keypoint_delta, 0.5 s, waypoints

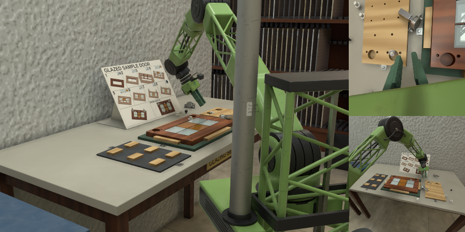R 144 442 1937, 56 82 -12, -33 9 -94, 23. Base. Camera 497, 0 25 97, 100 0 0

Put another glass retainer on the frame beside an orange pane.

R506527537521479524546471519 B500500500
